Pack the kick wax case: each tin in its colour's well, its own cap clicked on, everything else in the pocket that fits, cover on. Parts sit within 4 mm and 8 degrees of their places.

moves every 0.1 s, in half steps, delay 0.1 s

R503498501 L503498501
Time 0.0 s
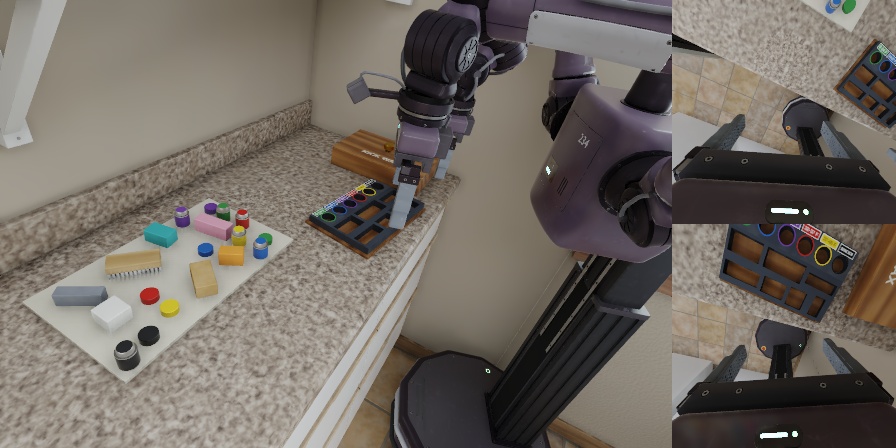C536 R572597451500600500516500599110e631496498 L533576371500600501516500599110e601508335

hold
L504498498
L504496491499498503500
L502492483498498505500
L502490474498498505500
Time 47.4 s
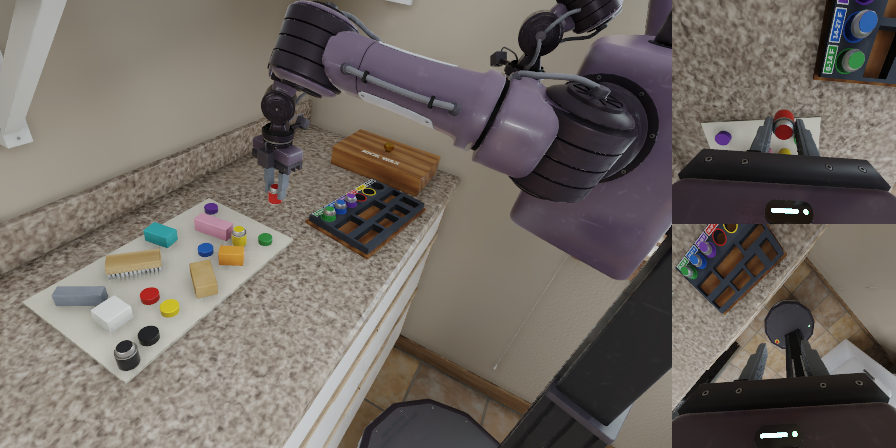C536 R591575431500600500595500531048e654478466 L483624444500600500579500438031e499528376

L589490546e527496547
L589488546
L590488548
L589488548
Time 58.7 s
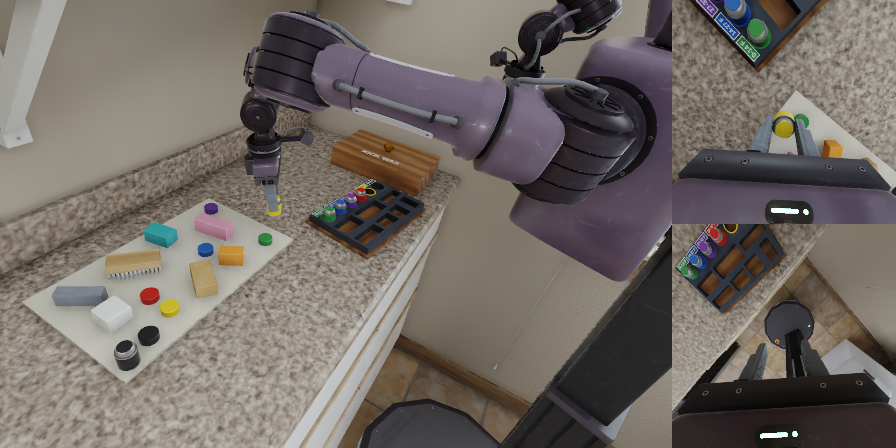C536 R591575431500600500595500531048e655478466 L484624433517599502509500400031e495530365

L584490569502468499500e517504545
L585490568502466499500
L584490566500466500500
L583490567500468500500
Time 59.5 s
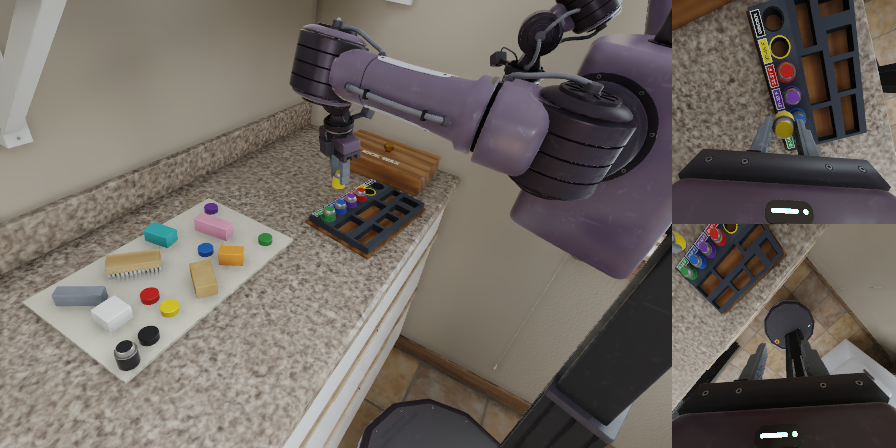C536 R591575431500600500595500531048e654478466 L520620464514599509557500418031e504534386

L579502565501468502500e556508568
L571524558501472502500
L559544548502476499500
L535550527502486499500
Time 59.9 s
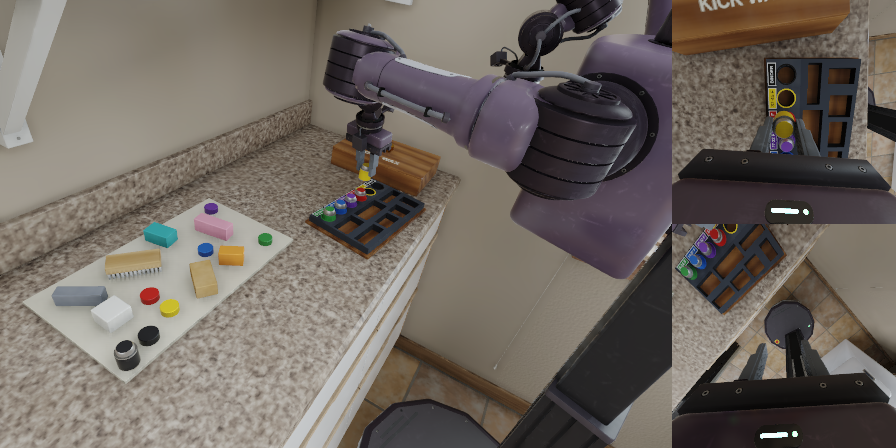C536 R591575431500600500595500531048e654478466 L538622479511599513575500433031e516537399

L510542506
L500524496
L499506494500500500500
hold
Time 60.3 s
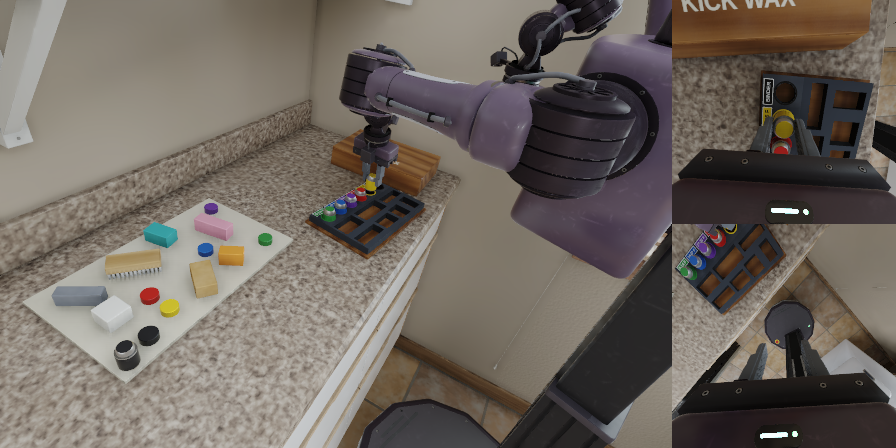C536 R591576432500600500595500531048e654478466 L542631483511598514579500438031e521543403

hold
L501498497
hold
hold
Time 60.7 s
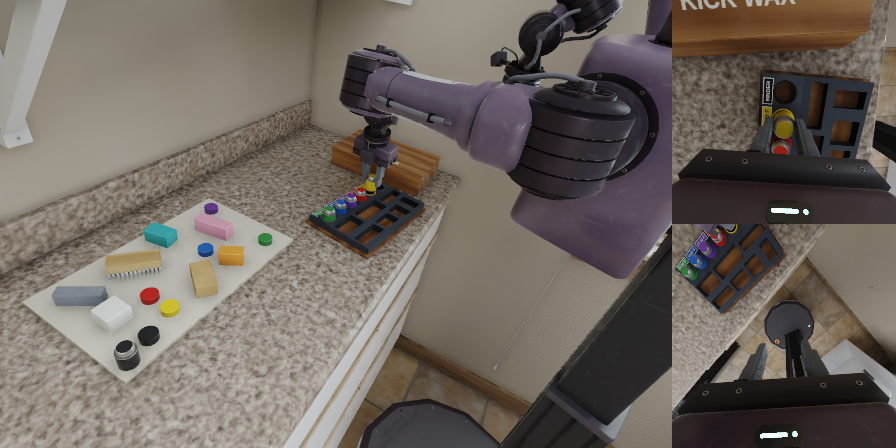C536 R591575432500600500595500531048e654478466 L542631483510599513579500438031e521543403

hold
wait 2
L499498494
hold
hold
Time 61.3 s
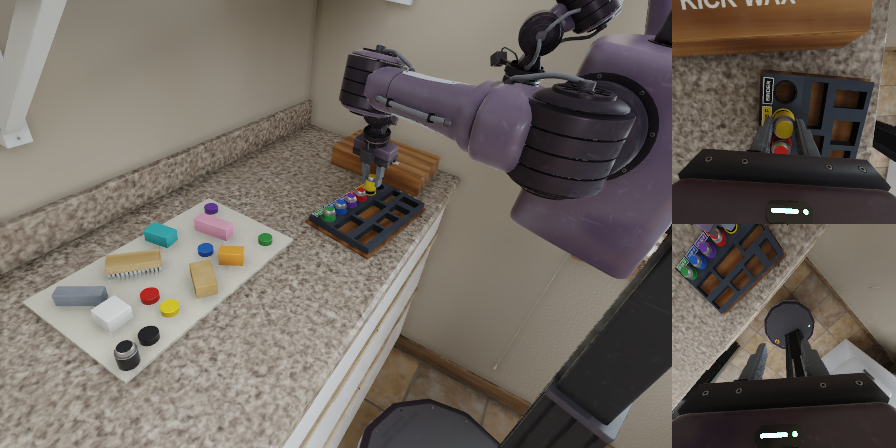C536 R591575432500600500595500531048e654478466 L542632483510599513579500438031e521543403

L500498496
hold
hold
L499502498
L499506498
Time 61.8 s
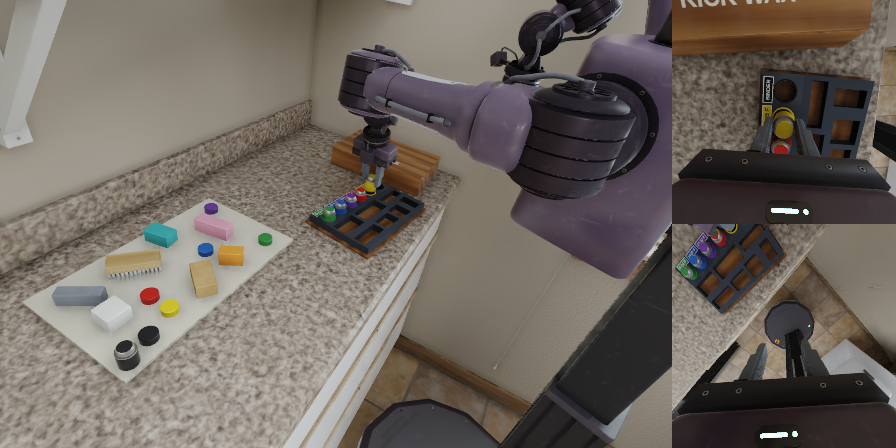C536 R591575432500600500595500531048e654478466 L542632483511599513579500438031e520543403

L500508496
L500508496
L500508496
L501508497
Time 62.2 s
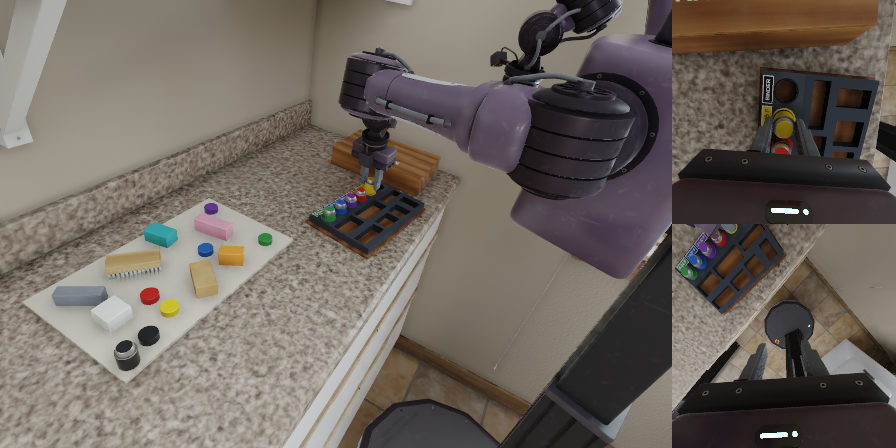C536 R591575432500600500595500531048e654478466 L542634483511599513579500438031e521544403

L501508497
L501508497
L500508496
L500506496
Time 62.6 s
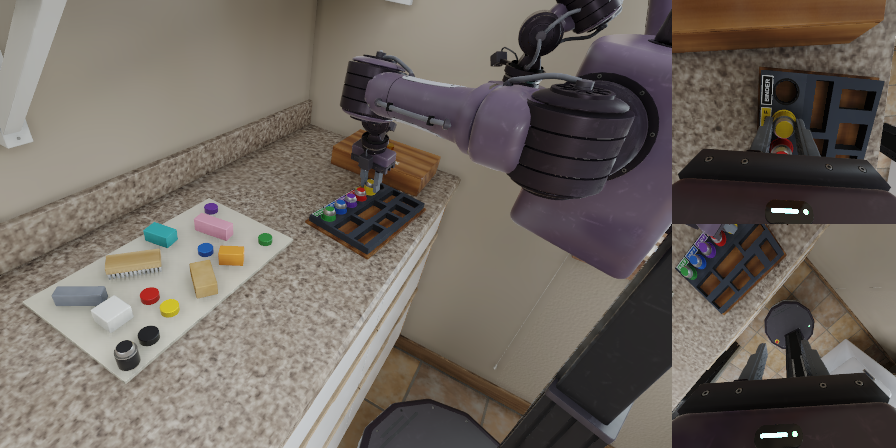C536 R591575432500600500595500531048e654478466 L542636483511599513579500438031e522545403

L500506496
L501508497
hold
hold
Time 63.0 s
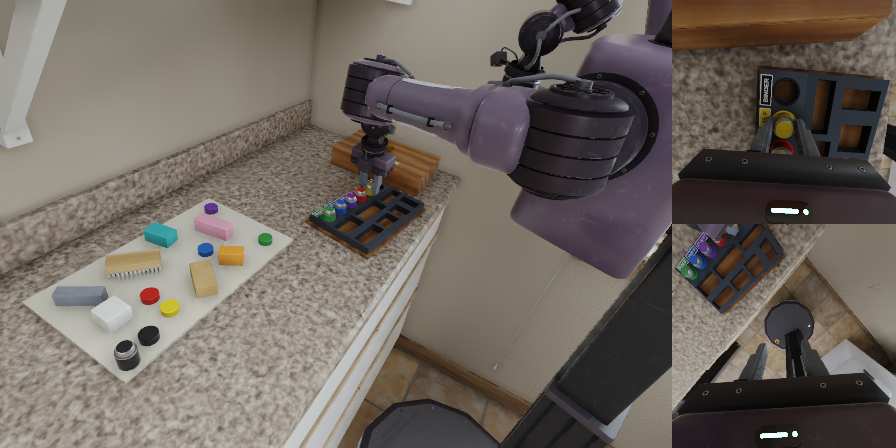C536 R591575431500600500595500531048e654478466 L542638483511599513579500438031e522547404

hold
hold
L500500496500500500510
L500500496500500500507
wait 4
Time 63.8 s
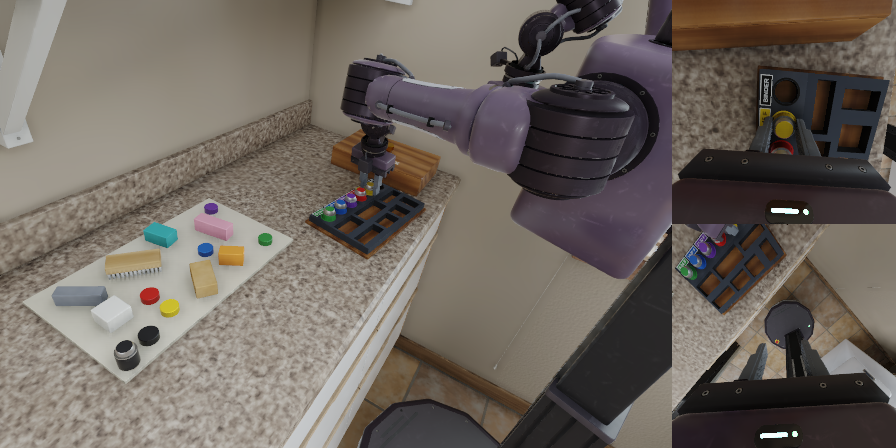C536 R591576432500600500595500531048e654478466 L542638483511599513579500438037e522547403

hold
hold
L501478497
L501454497
L496428493502496499500
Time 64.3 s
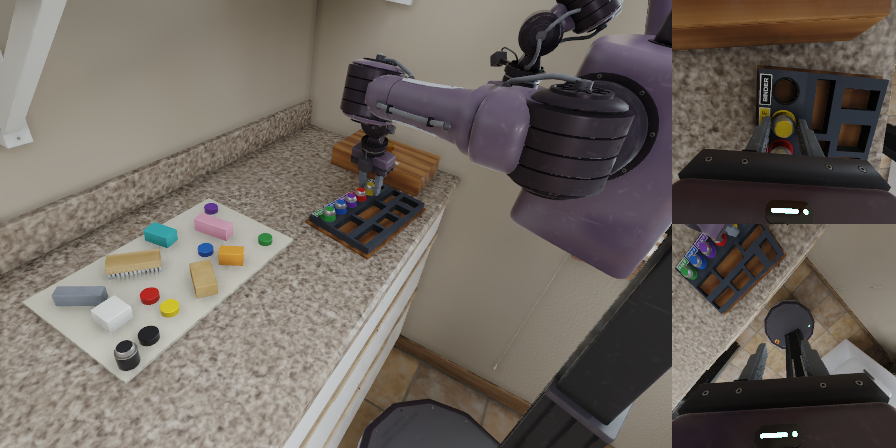C536 R591576432500600500595500531048e654478466 L542636483511599513579500438038e522546403

L492412484502494499500e473454487
L472422460500492500500e459448465
L456446433500488500500e440460441
L446474418501486497500e431482423
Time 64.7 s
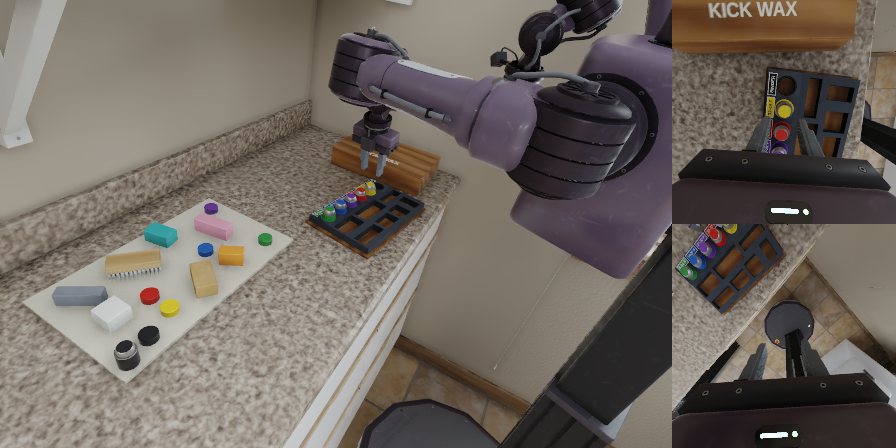C536 R591575432500600500595500531048e654478466 L539620479510598515581501442038e514536398

L440492412501486497500e435496414
L438502413501486497500e443502413
L439506414502486499500e454504411
L442504415502486499500
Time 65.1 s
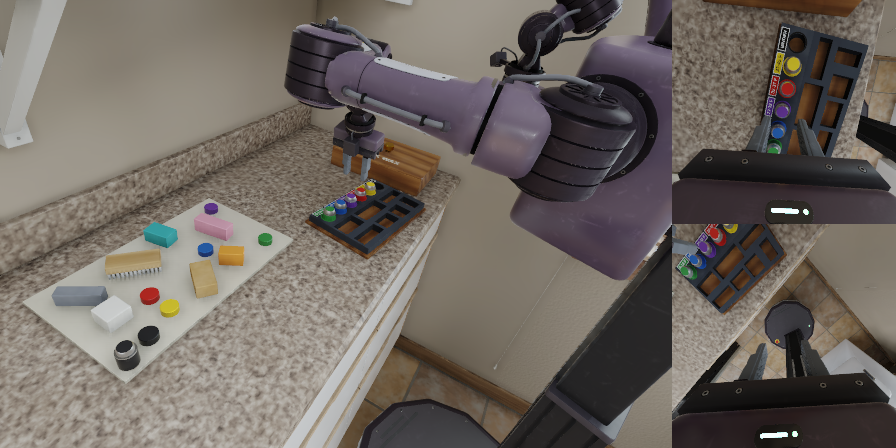C536 R591575431500600500595500531048e655478466 L526617460509598517587500451038e500534379

L442506415502486499503
L442506415502486499500
L441504413500486500500
L441504413500484500500
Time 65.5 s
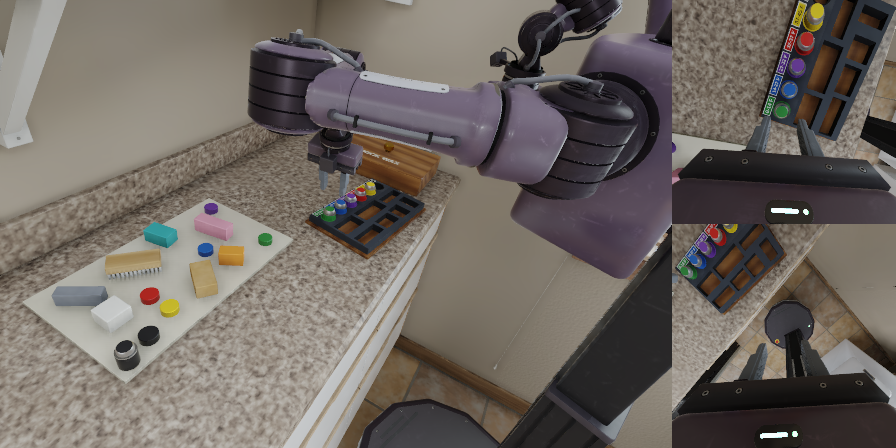C536 R591576431500600500595500531048e654477466 L512618442508598520592500461038e492535357

L442504415502484499500
L443504417502486499500e504498412
L443504417502486499500e510496416
L442504415502486499500e515500417
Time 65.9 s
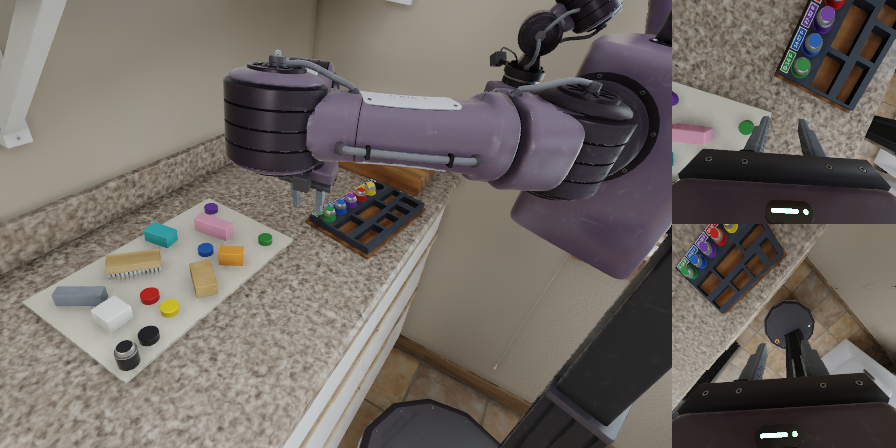C536 R591575431500600500595500531048e654478466 L498619423506597522596500472041e492536335

L442504415500486500500
L440504416500486500500
L441504418502486499500
L443504417503486501500
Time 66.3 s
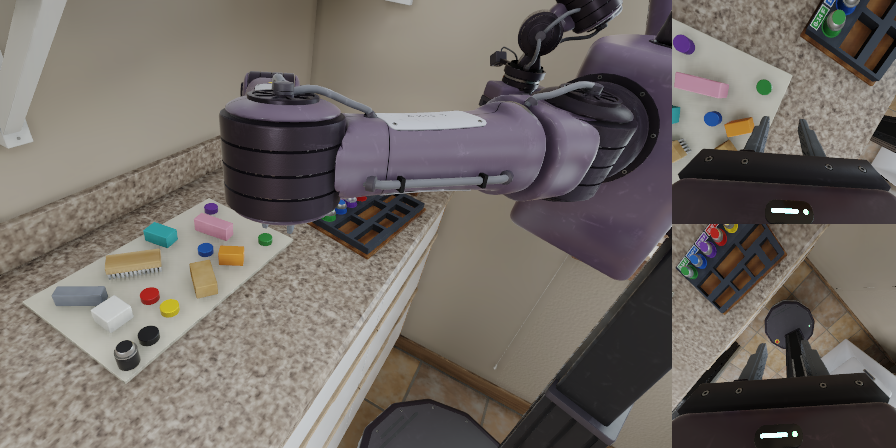C536 R591575431500600500595500531048e654478466 L484621404504597524599500483041e496536317

L443506417501486502503
L443504417500484500500
L442502415502484499500
L442504415503486501500
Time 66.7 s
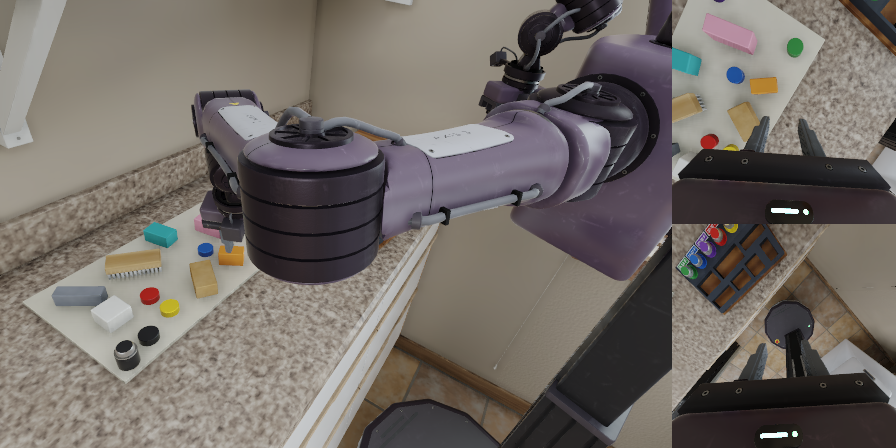C536 R591575431500600500595500531048e654478466 L471622385501597525600500494041e503537304

L440504416501486502500
L441504418501486502500
L443504417503486501500
L442504415503484501500
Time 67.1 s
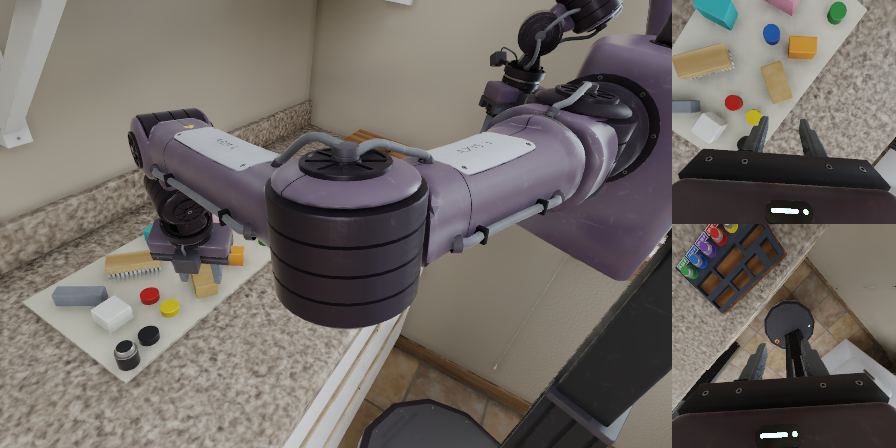C536 R591575431500600500595500531048e654478466 L457623366498596527600500505044e508536296

L443504417503484501500
L443506417500486500500
L447510424500488500500
L462516445501492502500
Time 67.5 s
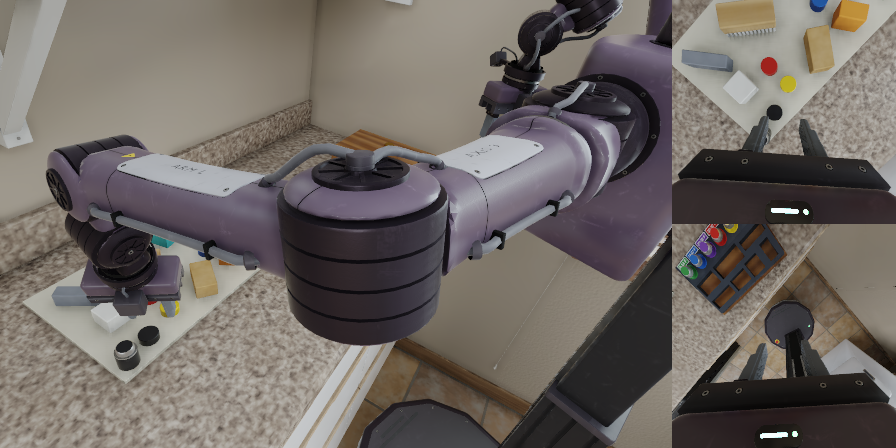C536 R591575431500600500595500531048e654478466 L443625347495596528599500517044e510536295

L480518465501496502500
L492510484
L500502496
hold
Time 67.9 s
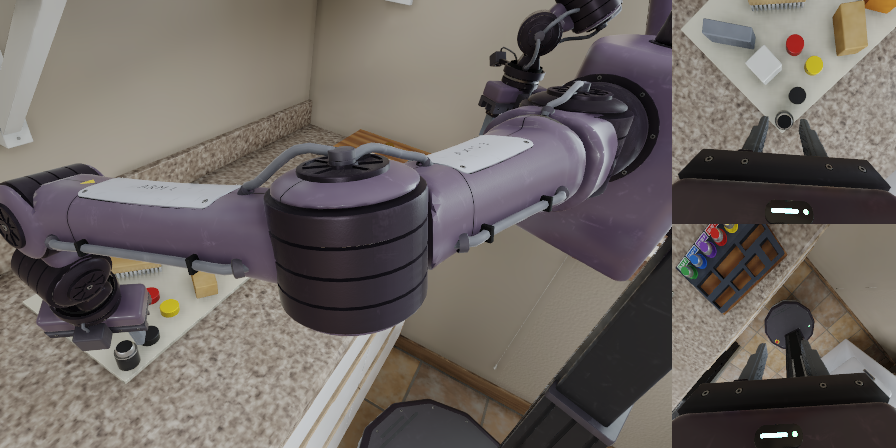C536 R590575431500600500595500531048e655478466 L437629339494596529598500521044e508537296

hold
hold
hold
hold
L505498504
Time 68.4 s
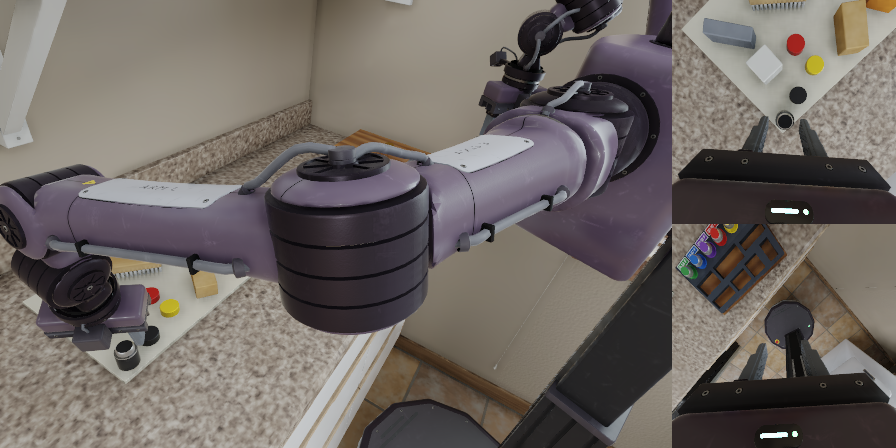C536 R591575431500600500595500531048e655478466 L437629339494596529598500521044e508537296

hold
hold
hold
L505516502
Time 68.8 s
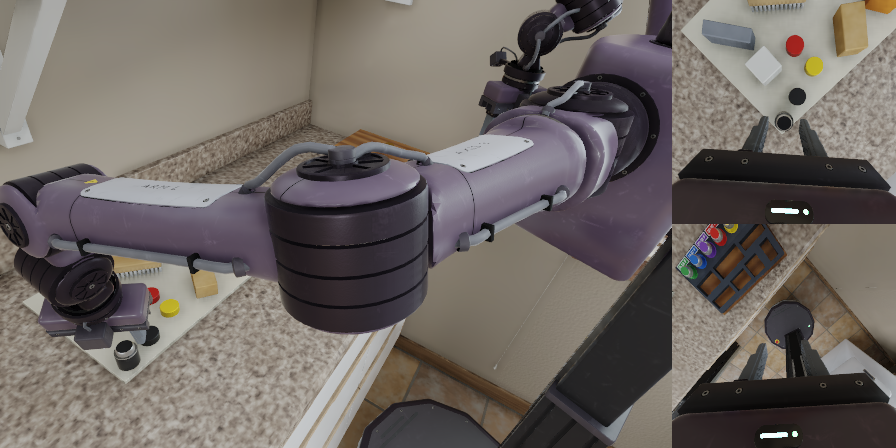C536 R591575431500600500595500531048e655478466 L437629339494596529598500521044e508537296

L506534503
L506540503
L504534503
L504518500
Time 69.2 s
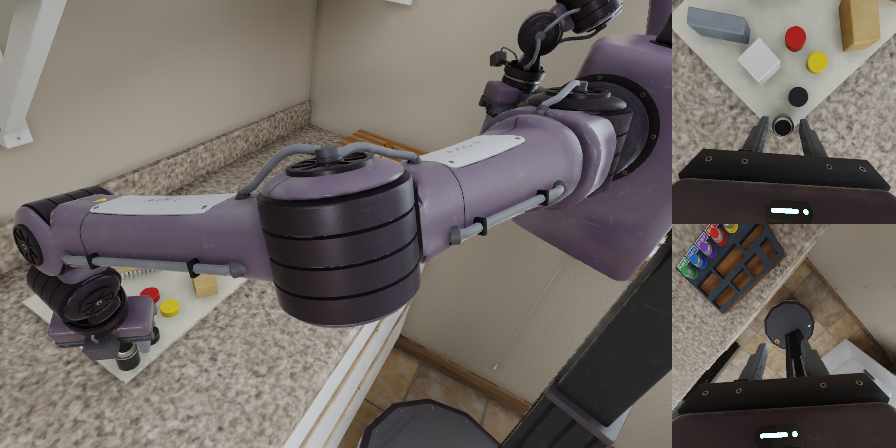C536 R591575431500600500595500531048e655478466 L437636340494596529598500521044e507537298

hold
hold
L504496498500498500460
L503498501500498500460
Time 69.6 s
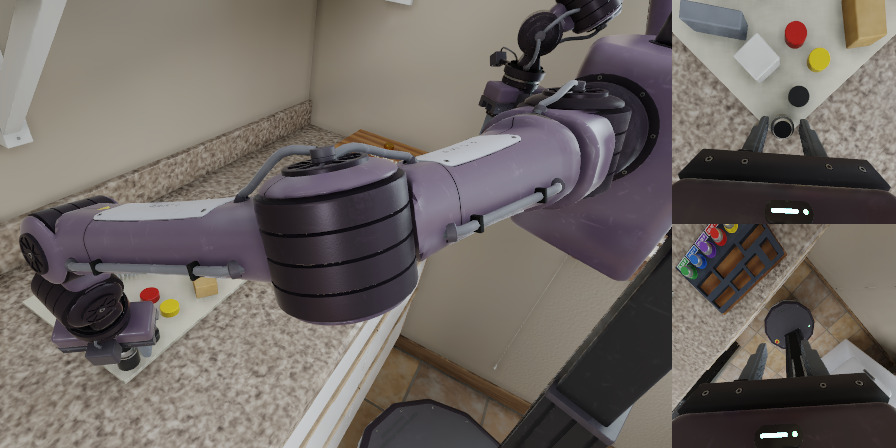C536 R591575431500600500595500531048e655478466 L438638340494596529598500521044e507538298

L503498501500500500460
L503498501500502500460
hold
hold
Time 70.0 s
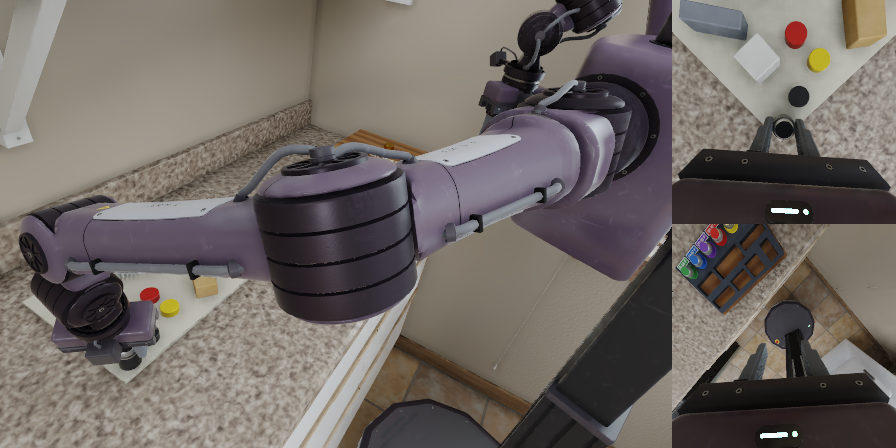C536 R591575431500600500595500531048e655478466 L437638340494596529598500521030e507538299

hold
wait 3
L504476498
L507454505
L526444532500502500500
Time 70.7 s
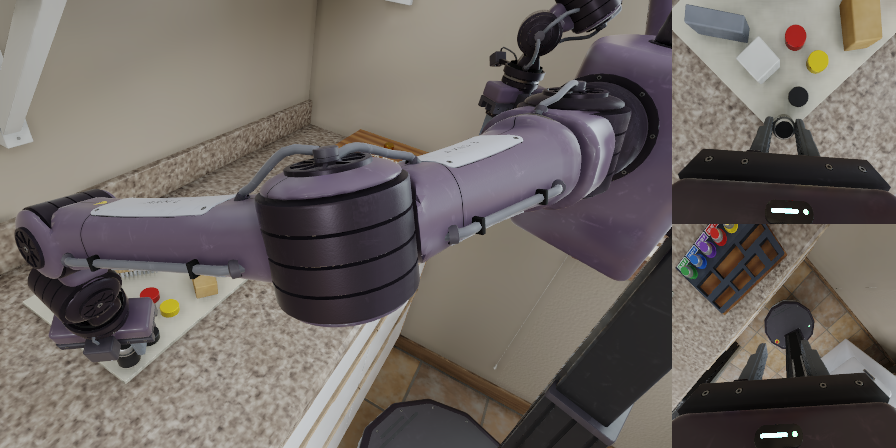C536 R590575431500600500595500531048e655478466 L437635340494596529598500521030e507538298

L545444560500506500500
L559460578500510500500
L565480586500514500500
L567490589500514500500
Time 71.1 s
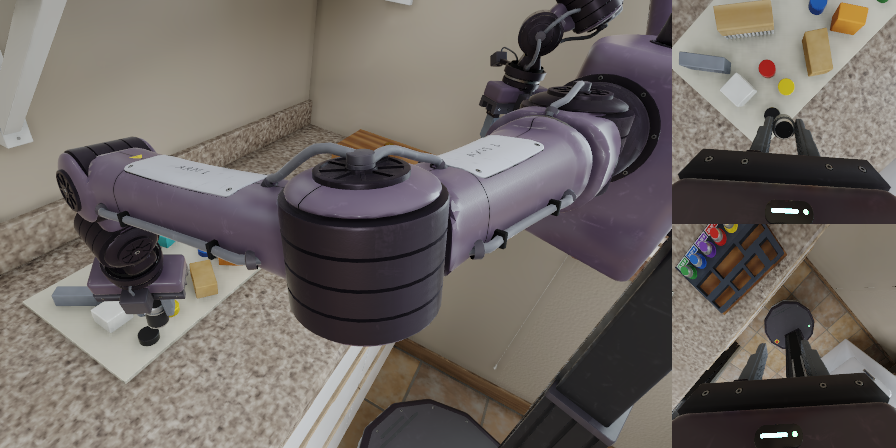C536 R591575431500600500595500531048e655478466 L448625354495596529599500515030e510536294

L566492587500514500500
L566492587500516500500
L569492588500516500500
L569492588500514500500
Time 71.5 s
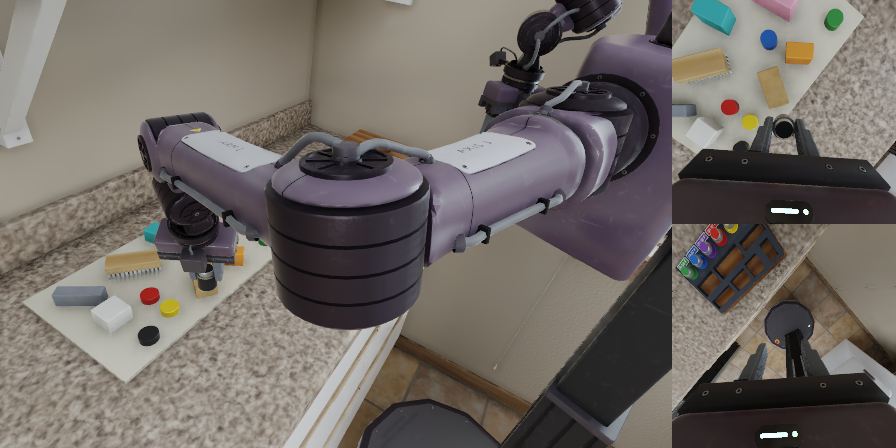C536 R590575431500600500595500531048e654478466 L462624374499596529600500504030e508536297

L567492589502514499500
L567492589502516499500
L566492587500516500500e465504554
L566492587500514500500e466498561
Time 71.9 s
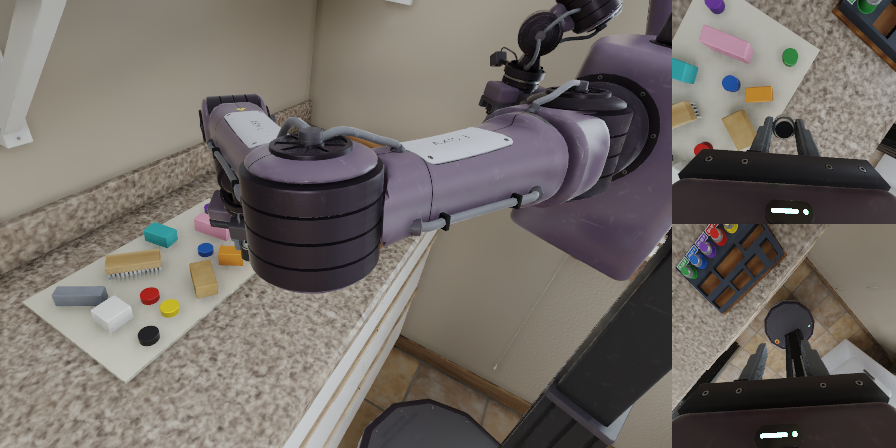C536 R591575431500600500595500531048e654478466 L477623394502596529600500492030e502538305

L567490589500514500500
L568492586500514500500
L569492588500516500500
L569492588502516499500
